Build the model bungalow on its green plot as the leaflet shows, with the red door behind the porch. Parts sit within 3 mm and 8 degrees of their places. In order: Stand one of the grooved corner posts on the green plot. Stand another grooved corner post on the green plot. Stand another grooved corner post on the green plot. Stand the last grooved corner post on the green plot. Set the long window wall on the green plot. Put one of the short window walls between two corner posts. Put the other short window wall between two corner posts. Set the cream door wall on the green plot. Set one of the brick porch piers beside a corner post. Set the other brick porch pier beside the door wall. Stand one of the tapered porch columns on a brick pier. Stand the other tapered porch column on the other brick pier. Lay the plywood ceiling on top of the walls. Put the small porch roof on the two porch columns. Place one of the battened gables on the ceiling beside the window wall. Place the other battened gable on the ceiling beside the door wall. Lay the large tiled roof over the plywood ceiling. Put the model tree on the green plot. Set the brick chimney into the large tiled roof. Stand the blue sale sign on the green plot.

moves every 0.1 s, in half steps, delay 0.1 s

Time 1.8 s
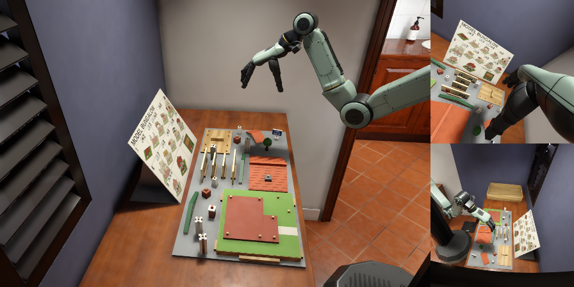C535 R541618515500600500405500533115t519487648i527625649m505626650r484626645e617624475

hold
R500494500
R500482500e500482500
R500464500e500464500
R500452500e498454501
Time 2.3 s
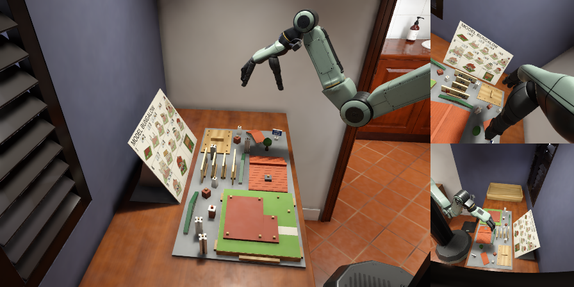C535 R541615515500600500406500533115t519487648i527625649m505626650r484626645e617622475

R500450500e497454503
R500456500e498458501
R500460500e500460500
R500462500e502462499
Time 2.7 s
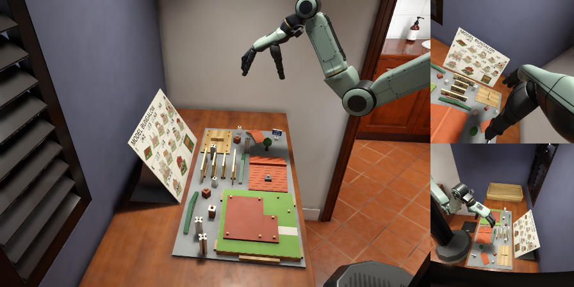C535 R541605515500600500406500533115t519487648i527625649m505626650r484626645e617612475

R499470498e503466497
R501484498e505480495
hold
hold
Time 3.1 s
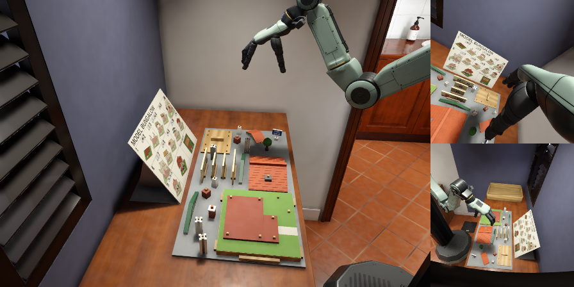C535 R541599515500600500405500533115t519487648i527625649m505626650r484626645e617605475

hold
hold
hold
B506500500
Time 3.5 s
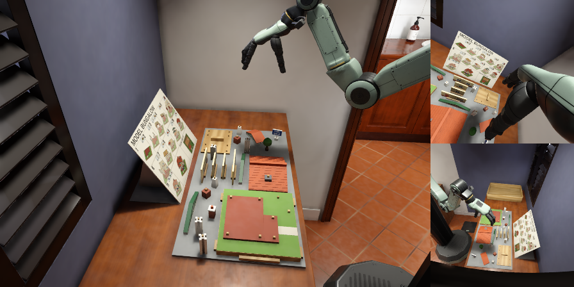C535 R541600515500600500406500533115t519487648i527625649m505626650r484626645e617605475

R500500500 B519500500
B533500500
B542500500
B544500500
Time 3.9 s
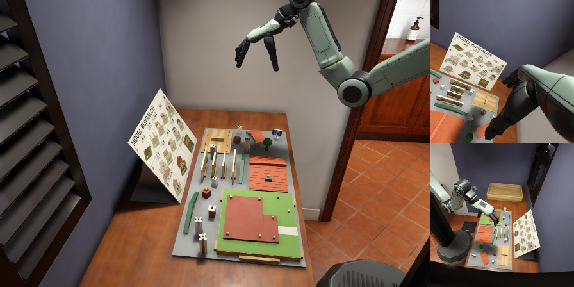C535 R532599518499600500406499533115t519487648i527625649m505626650r484626645e610606477

B539500500
B528500500
B514500500
hold
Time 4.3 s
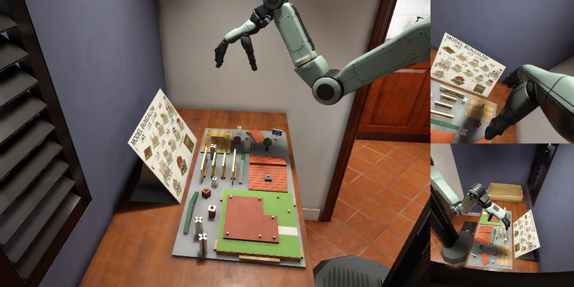C535 R516600524501600500405501533115t519487648i527625649m505626650r484626645e594605483

hold
R502498499
hold
hold
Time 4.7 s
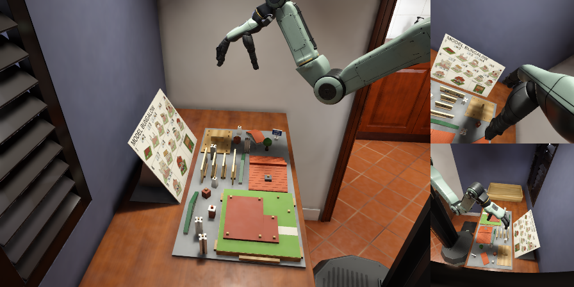C535 R517599523500600500406500533115t519487648i527625649m505626650r484626645e594605483

hold
hold
E500499
E498487
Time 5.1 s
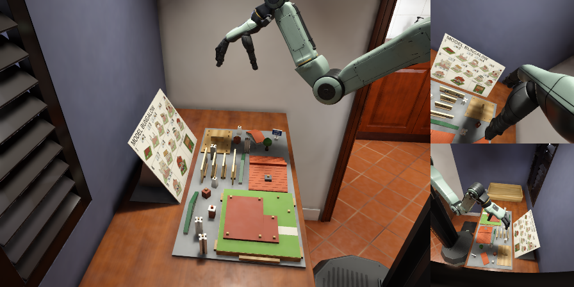C535 R517599523500600500406500533115t519487648i527625649m505626650r484626645e593605483

E496463
E493442
E493439
E495457
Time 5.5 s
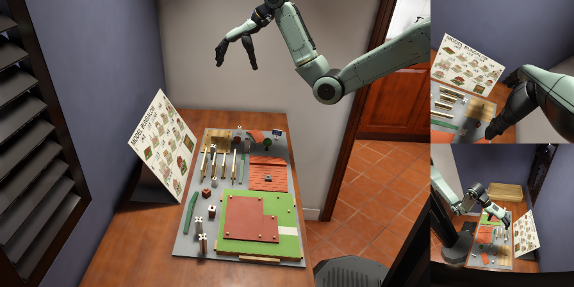C535 R517600524500600500406500533115t519487648i527625649m505626650r484626645e594605483

hold
hold
hold
hold
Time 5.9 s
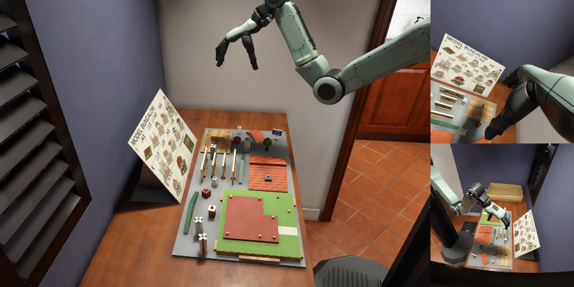C535 R517600524500600500406500533115t519487648i527625649m505626650r484626645e594605483

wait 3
Ri499500500m500492500r500498500
Ri496500500m500469494r500477500
Ri494500499m501440472r501439484
Ri494500499m502438447r502427449
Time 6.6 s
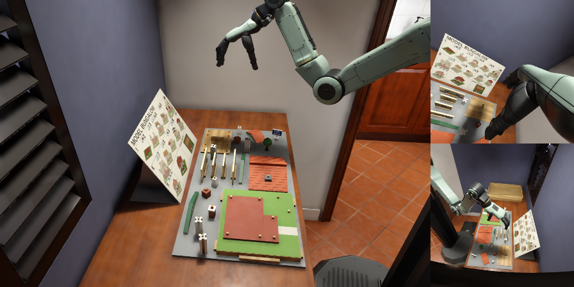C535 R517600524500600500406500533114t519487648i526625649m505615649r484620646e593605483

Rm503461452r502450438
Rr502482452
Rm501497492r501501483
Rm500499494r501500494
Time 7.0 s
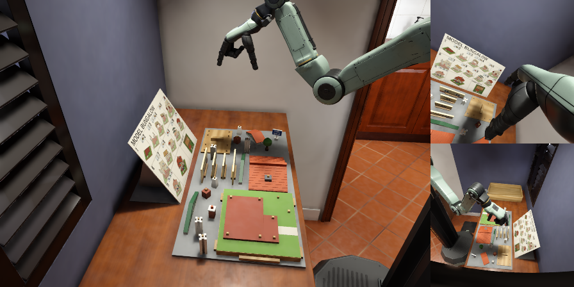C535 R517600524500600500406500533083t519487647i520625648m508553596r486548586e593605483

hold
hold
hold
hold
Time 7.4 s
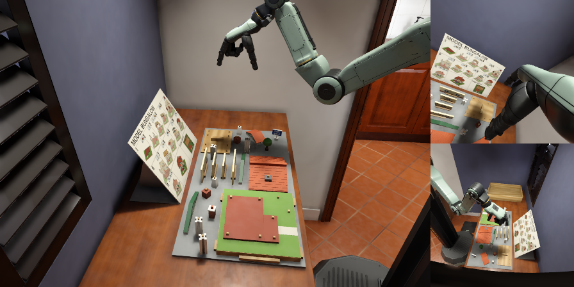C535 R517600524500600500406500533083t519487647i520625648m508552590r487548580e593605483

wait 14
R504520499t500502501i499491502
R508542500t500506501i499488502
R512560498501498502500t500509501i500486501
R516572499t500511501i500488500
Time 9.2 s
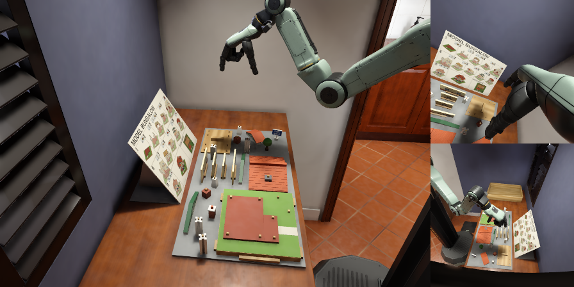C535 R518606523500600500405500532075t520490648i519615650m508552590r487548580e596608482

R520588498501498502500t500509501i500489500
R520596498501498502500t500506499i500489500
R520598498501498502500t500505498i500489500
R520600498501498502500t500507499i500489500
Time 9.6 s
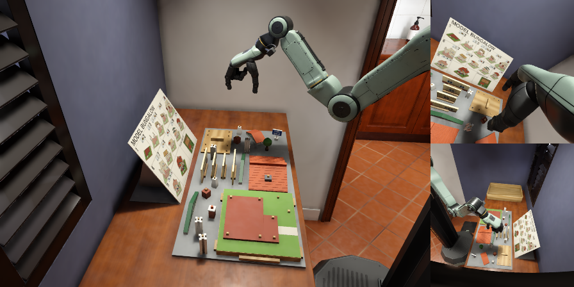C535 R522625523499600500405499531056t520501649i520600650m508552590r487548580e606618476

R520600498501498502500t500509500i500489500
R520598498501498502500t500510500i500489500
R520598498t500511500i500495500
R520598498501498502500t500511500i500495500
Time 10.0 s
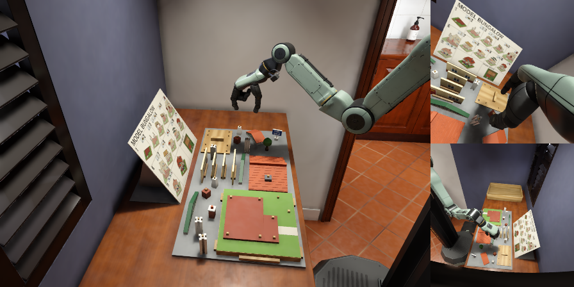C535 R527648523498600500404498529039t520512649i520587650m508552590r487548580e617625468

R518590499501498504500t500511500
R516580497t500511500
R512564498501498502500t500503499i500495499m500500499
R510546499t501514497i502483496m500500497r500500497
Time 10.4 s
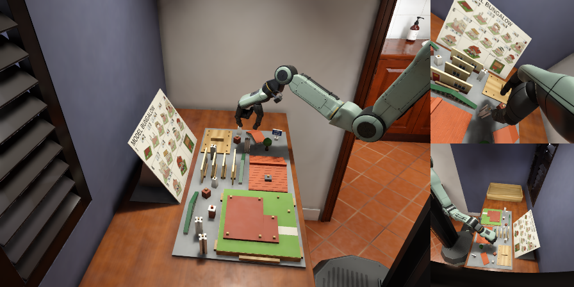C535 R530667522496600500404496528024t520525649i520584650m508552590r487548580e625630463

R506524500t500501500i500499500m500501500r499500500
R502508499t500499501m500500501
Rt499497502i498509502r500500502
hold
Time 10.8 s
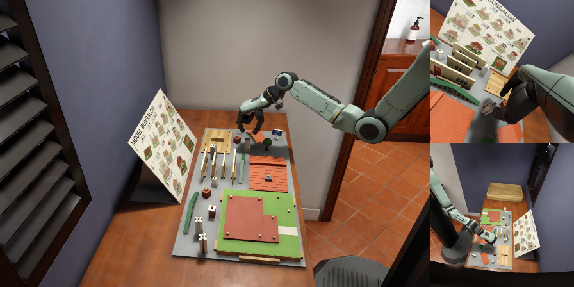C535 R531671522496600501404496527020t520528648i520581650m508552589r486548580e627631462

Ri500502500
Ri500501500
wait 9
R500516500
R498532501502498499500
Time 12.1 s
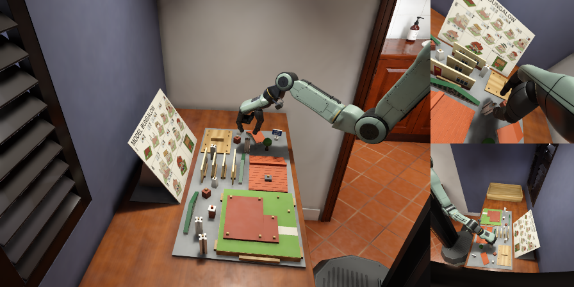C535 R531671522496600501404496527020t519528649i520583650m508552590r487548580e627631462

R498544501
R500548500
R500546500
R500536500501500502500t500503500i500499500
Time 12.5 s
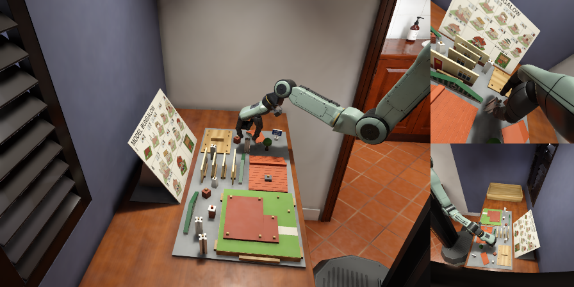C535 R531680522496600501404496526020t519528649i520583650m508552590r487548580e627631461

R500522500t500507499i500496500
R500510500
Rt500505500i500496500
Rt500503500i500495500
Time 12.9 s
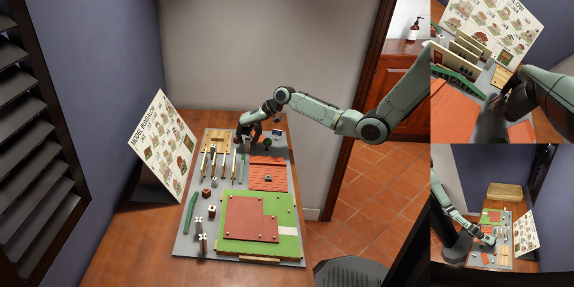C535 R531686523496600501404495526014t519534648i520581650m508552590r487548580e628631461

Rt500503500
Rt500504500i501495500
Rt500504500i501495500
Rt500499500i500499500
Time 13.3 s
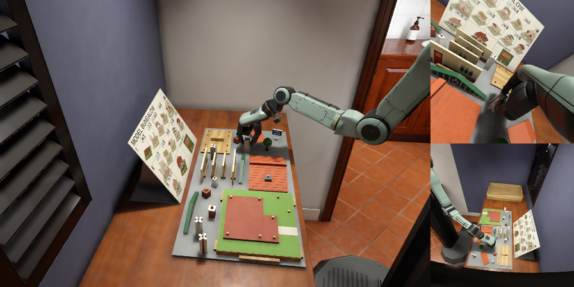C535 R531686522496600501404495526008t520537649i521576650m508552590r487548580e628631461

Rt500504499i500495499m500500499r500500499
Rt501509497i501491497m500500496r500500496
Rt501514496i502488496
Ri502488496m500500496r500500496
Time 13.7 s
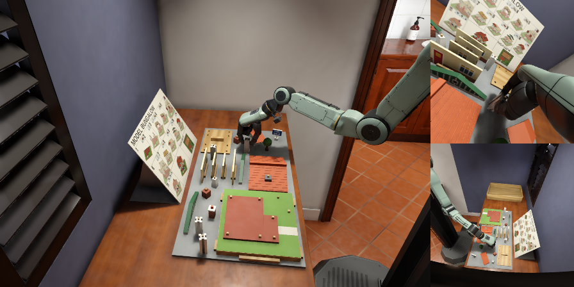C535 R531686522496600501404495526006t519538649i521574650m508552588r487548579e628631461

R500496500t501514496i502487496m500500496r500500497
R500480500m500500496r500500497
R501462496t502515496m500500496r500500497
R494454475m500500496r500501497
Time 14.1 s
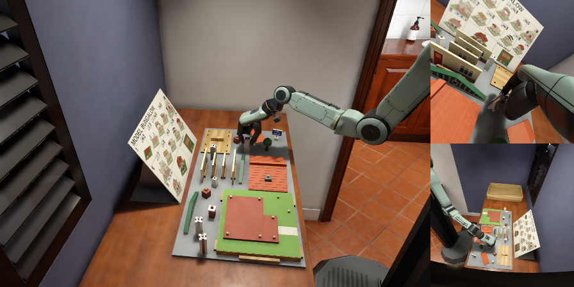C535 R531684522496600501404495526005t519539648i521573650m508552583r487548574e628631461

R488456447i502486496m500500496r500501497
R485460423500498500500m500500496r500501497
R480464408500496500500m500501497r500501497
R479466402499496498500
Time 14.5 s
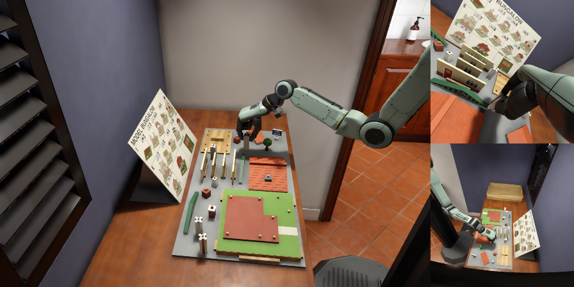C535 R529674512495600502404495526005t519539648i521574650m508553578r487550570e629632456

R478466400498496499500
R478470400m500501499r500502499
R478476400498496501500
R478480398
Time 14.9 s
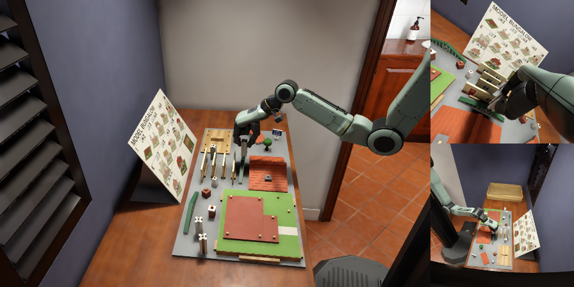C535 R524667490496600502403495524005t519539648i521574650m508554576r487551568e631634449

R478484398500496500500
R478494398500496500500
R479506396498496499500
R477510396
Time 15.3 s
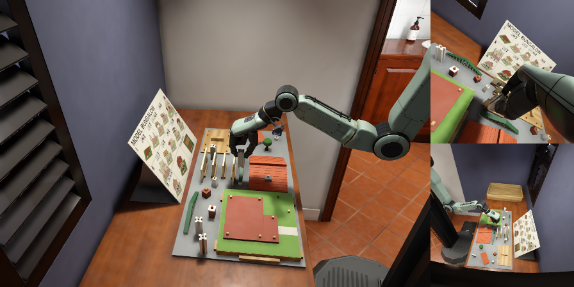C535 R519664467496600502402495521006t519539648i521574650m508554576r487552568e631634444

R478510398498496501500
R478512398
R477512396498496501500
R479512396498496501500
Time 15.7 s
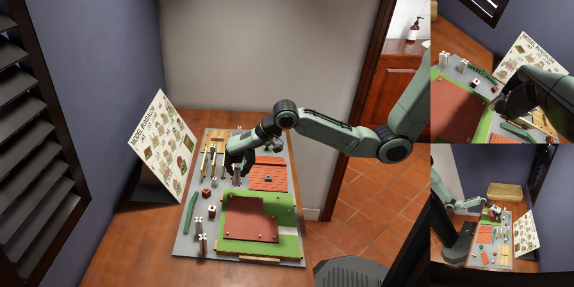C535 R514666444496600501402496519006t519539648i521574650m508554576r487552568e630634439

R479512398498496501500
R478510398500496500500
R478510400500496500500
R481510410
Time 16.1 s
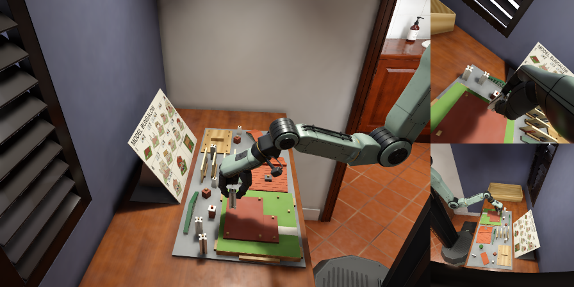C535 R509669421496600501401496516006t519539648i521574650m508554576r487552568e624632434

R486512425498498501500
R491518455
R496524480498498501500
R499516496
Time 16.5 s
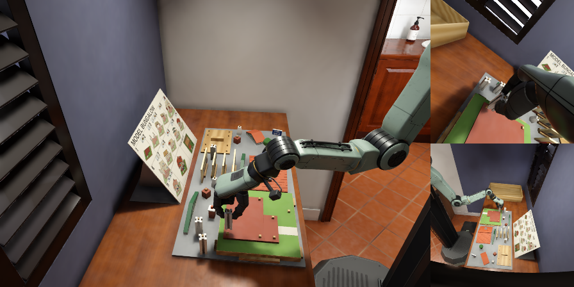C535 R506672405496600501401496515006t519539648i521574650m508554576r487552568e619631429

hold
hold
Rt503514496
hold
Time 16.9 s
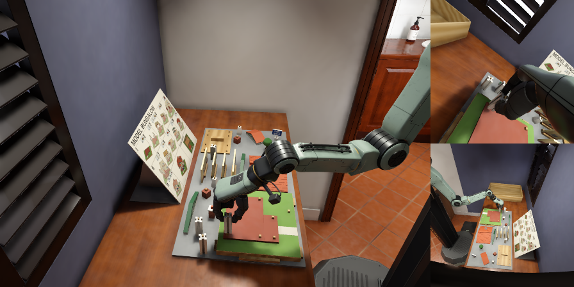C535 R505674404496600501401496514006t519539648i521574650m508554576r487552568e620631429

R500500500
hold
hold
R502500499501500502500
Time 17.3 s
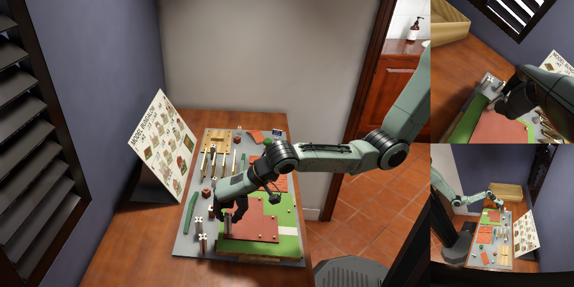C535 R505674404496600500401496514006t520539648i521573650m508554576r487552568e620631429

R501502498500502506500
R501504498500502506500
R502506499499502504500
R501510502
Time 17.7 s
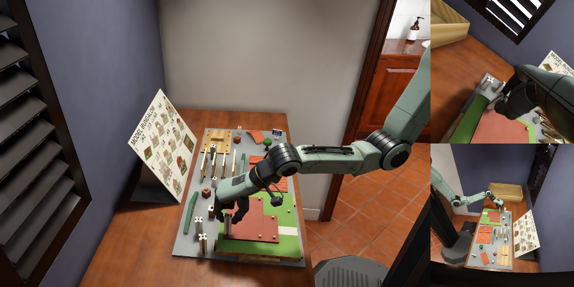C535 R505675404492600501401492515006t520539648i521573650m508554576r487552568e621631429

R501510502
R500510500
R500510500
R500508500
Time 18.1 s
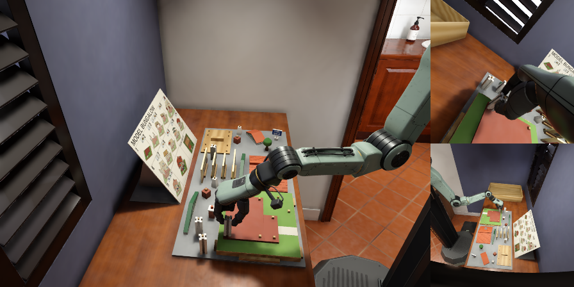C535 R505677404492600500402492516006t520539648i521573650m508554576r487552568e622631429

R500508500
R500506500
hold
hold
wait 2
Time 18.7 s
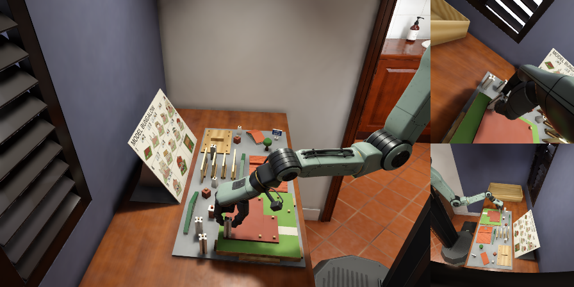C535 R505679404492600500402492516006t520539648i521574650m508554576r487552568e622632429

hold
R500500500t501507498i501493498
R500498500t499500500i500499500
Rt500499500i500501500
hold
Rt501500500i500501500
Rt501499500i500501500
Rt500495500i499505500m500500501r500500501
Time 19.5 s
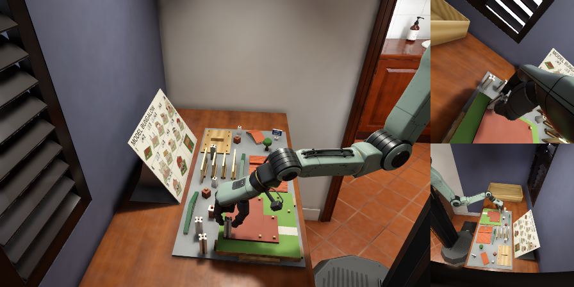C535 R505678404492600500402492516009t520537649i521576650m508554576r487552568e622632429

Rt500492500i499508500m500500502r500498505
Rt499493500i499506500m500498508r500499506
Rm500496508r500499506
R500496500m500499508r500499506
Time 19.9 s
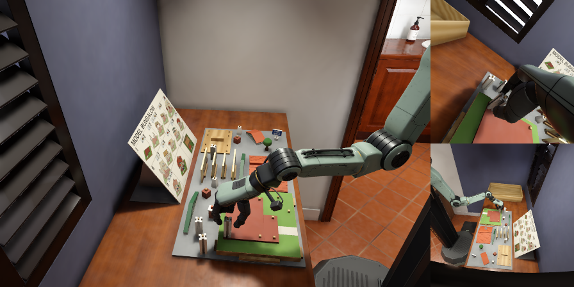C535 R505678404492600500402492516019t520530649i520583650m508553581r487551573e622632429

R500480500m500501505r500498505
R498462501m500502504r500498504
R489444503500498500500i500501500m500500503
R475440508501498498500m499500502
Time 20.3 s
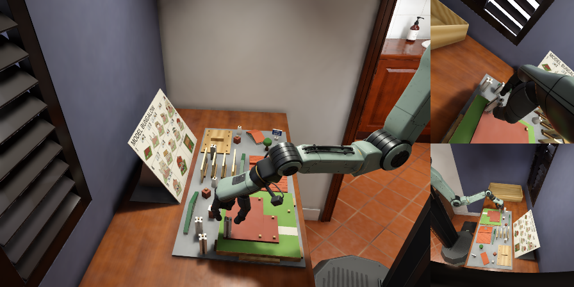C535 R505673404492600500402492516020t520529649i520583650m508553587r487549579e622631429

R446456514501496496500m499500502r500500501
R421480522501492496500
R417504523499492496500m500500501
R427518520499492498500
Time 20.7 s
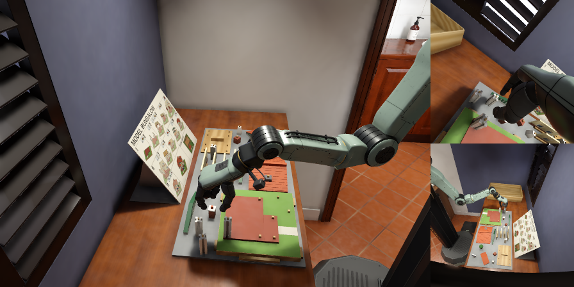C535 R492665408495600500401494511020t520529649i520584650m508552589r487548580e610627428

R452528514
R480530508500498500500
R496520501
hold
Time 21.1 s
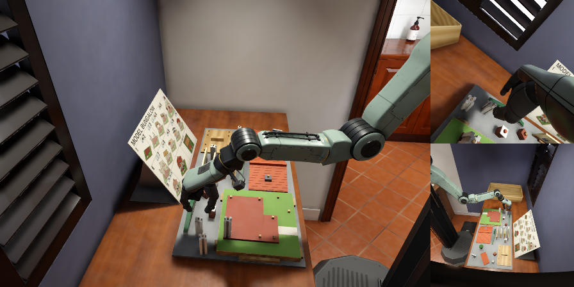C535 R483671410497600500400497508020t520529649i520584650m508552590r487548580e600622429

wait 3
R500500500
hold
hold
R498516501
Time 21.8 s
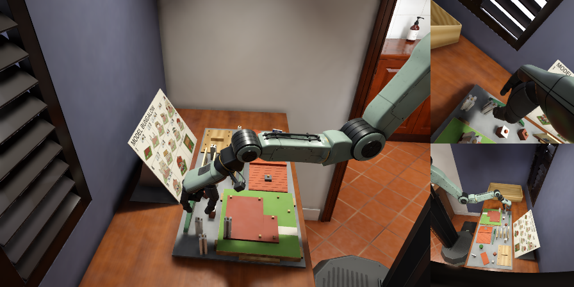C535 R483671410496600500400496508020t520529649i520584650m508552590r487548580e600622429

R496534501500498500500
R499546502
R500548500501498502500
R500544500
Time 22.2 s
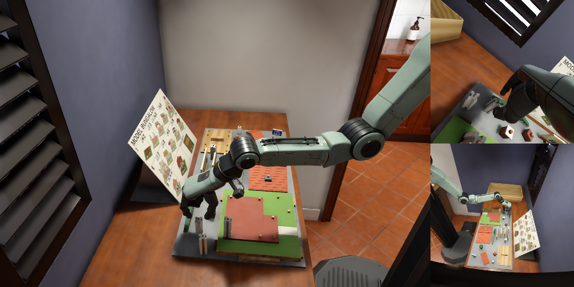C535 R483679410496600500400496507020t520529649i520584650m508552590r487548580e600622429

R500536500t500502500i500496500
R501522502t500505500i501493500
R501510502
Rt500505500i501493500
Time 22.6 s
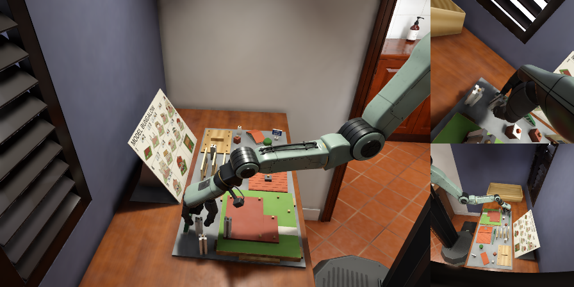C535 R482685410495600500400495507015t520532649i521580651m508552590r487548580e600622429

R500500500t500504500i500493500
Rt500504500i500493500
Rt500504500i501493500
Rt500503499i501495498
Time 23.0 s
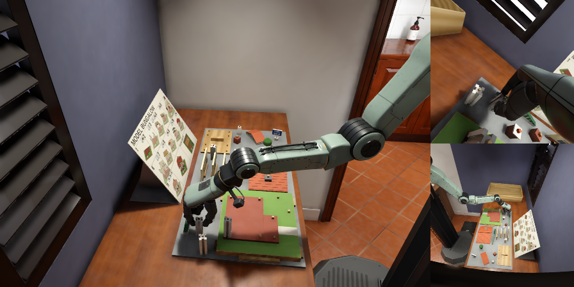C535 R482686410495600500400495507008t520536649i521573651m508552590r487548580e600622429

Rt501508497i502490496m500500497r500500497
Rt501514495i502486494m500499496r500500496
Rt501516495i502486495
Rm500500496r500500496
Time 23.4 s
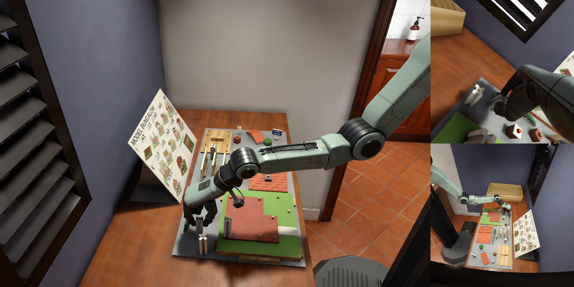C535 R482686410495600500400495507006t520536648i522571650m508552587r487548577e600622429

Rm500500496
R500496500t502515496m500500496r500500497
R500482500m500500496r500501497
R502464501
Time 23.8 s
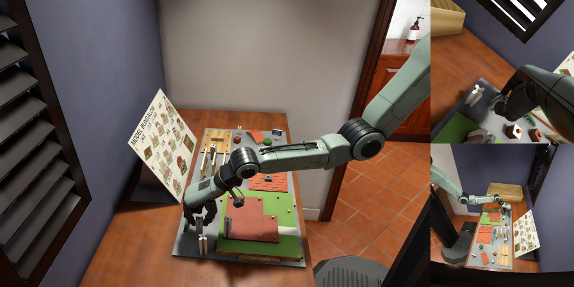C535 R482685410495600500400495507006t519537648i521571650m508552582r487549573e600622429

R513454515m500500496r500501497
R526452530499502498500
R539452547499504498500m500501497r500501497
R548452561499504498500
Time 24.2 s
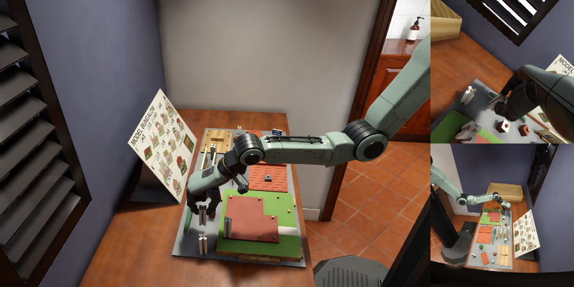C535 R486675415495600500400495508006t519537648i521571650m508552578r487550570e603624431

R554464569499504498500
R557476571499504498500m500501499r500501499
R557496572501506498500
R557512572
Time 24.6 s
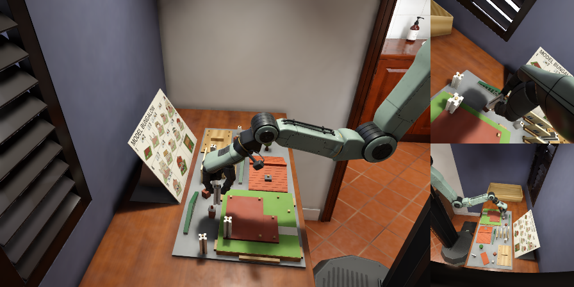C535 R498668430495600500401495511007t519537648i521571650m508554577r487551568e614629436

R551518564499504498500
R541516552499504498500
R524520532
R510526512
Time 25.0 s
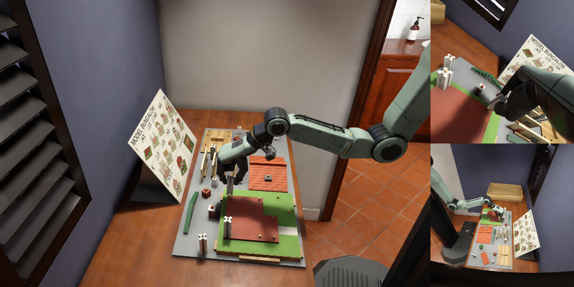C535 R509671443496600500401496514007t519537648i521571650m508554576r487551567e625633440

R502518501
hold
hold
hold
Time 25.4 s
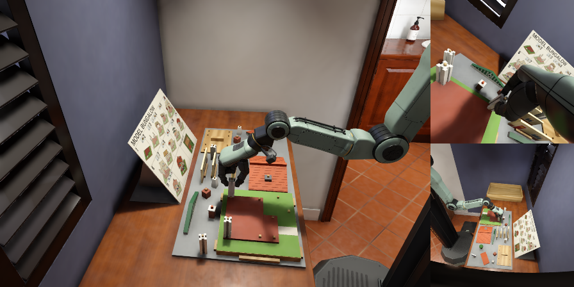C535 R509674443496600500401496514007t519537648i521571650m508554576r487551567e627633440

R501500502
hold
hold
hold
R500500500502502499500
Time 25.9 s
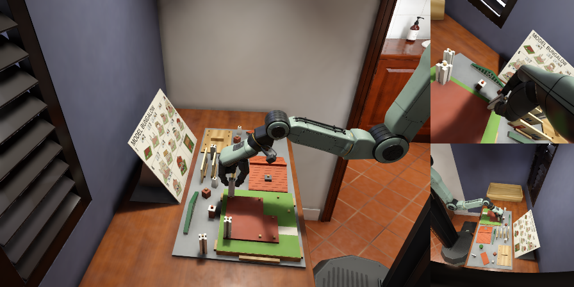C535 R509674444496600500401496514007t519537648i521571650m508554576r487551567e627633440

R498502501503506497500
R498504501503506497500
R498506501
R500508500t503515496i502487496
